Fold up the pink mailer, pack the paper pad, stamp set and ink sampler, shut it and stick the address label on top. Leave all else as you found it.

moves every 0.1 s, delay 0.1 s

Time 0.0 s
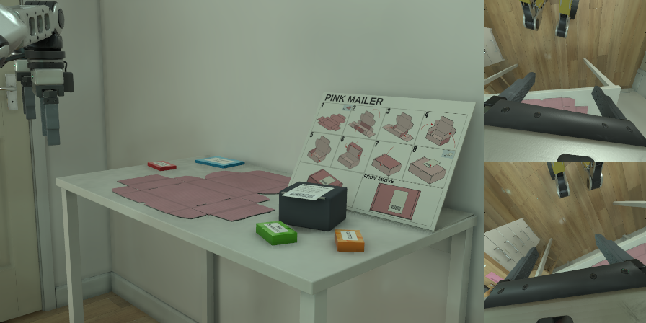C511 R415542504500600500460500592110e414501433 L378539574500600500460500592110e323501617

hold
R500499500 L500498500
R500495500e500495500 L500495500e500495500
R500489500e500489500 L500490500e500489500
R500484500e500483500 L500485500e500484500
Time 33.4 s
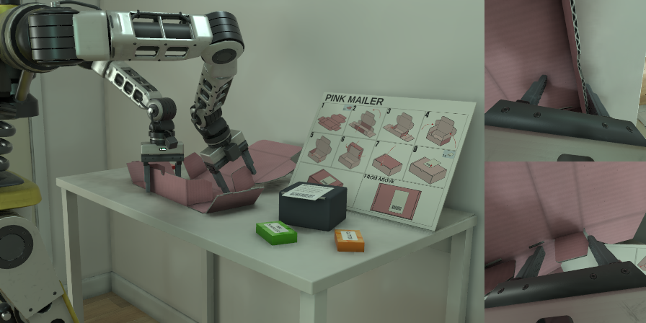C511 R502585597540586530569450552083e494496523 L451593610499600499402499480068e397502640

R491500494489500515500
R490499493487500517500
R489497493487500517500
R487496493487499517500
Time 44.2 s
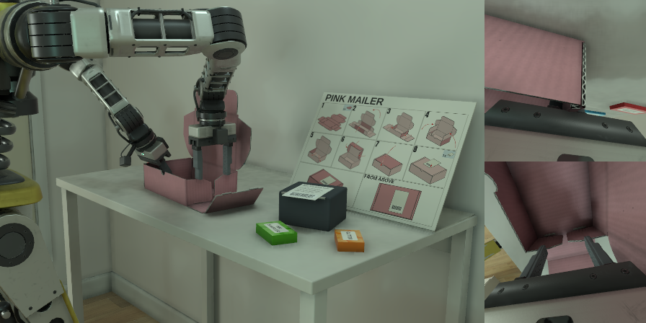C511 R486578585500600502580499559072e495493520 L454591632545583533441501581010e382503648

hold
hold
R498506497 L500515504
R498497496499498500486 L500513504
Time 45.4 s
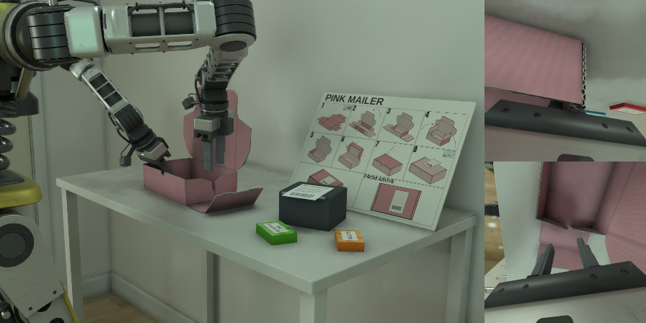C511 R487570577498599517540485591044e499490502 L454591632545583532441501581009e382503648

R512502490509471499500e501504473
R514504491509471499506
R515504492509470499500
R515504492509470499506
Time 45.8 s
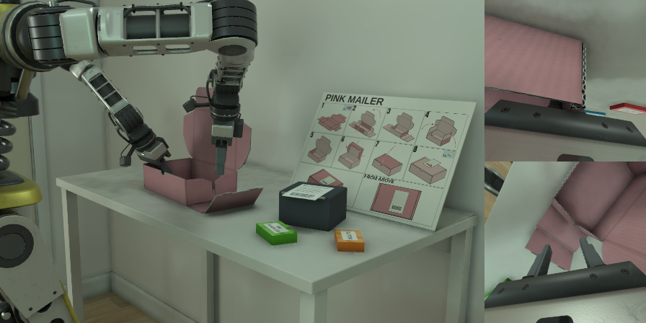C511 R492570572491596528498472596054e500492489 L454591632545583532441501581009e382503649

R514504491509471499500
R513504491509472499503
R511503493507477499500
R509503496505483499500
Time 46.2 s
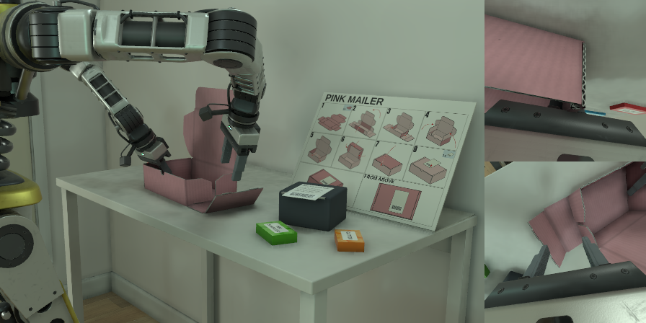C511 R497571568478591534459459582063e499497482 L454591632545583532441501581009e382503649

R505502498503490499500
hold
hold
hold
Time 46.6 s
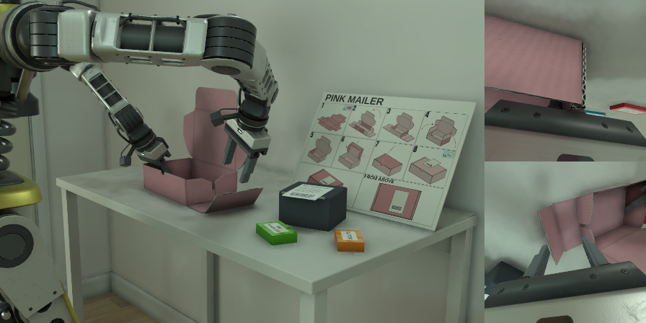C511 R500571566474590536446456571063e499499480 L454591632545583532441501581009e382503649

hold
hold
R501502502
R502503503
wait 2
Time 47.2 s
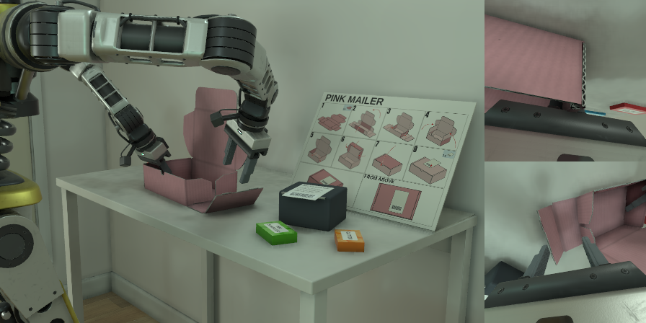C511 R500571566474590535446456572063e499499481 L454591632545583532441501581009e382503648

hold
R502511499499501501500
R501522499
R495530507500501500500
R488531517e501511519
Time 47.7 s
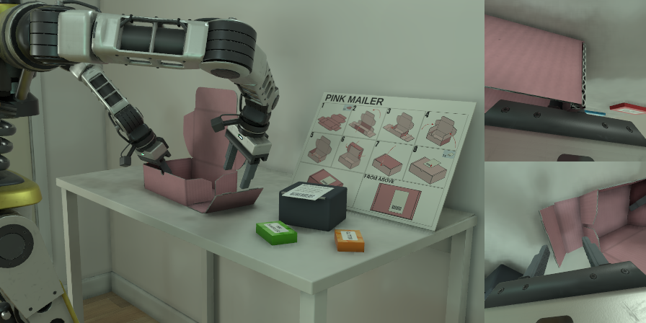C511 R500577566474590535447456572063e499503483 L454591632545583532441501581009e382503649

R487526520e501509523
R488518518
R491508513
R494498510
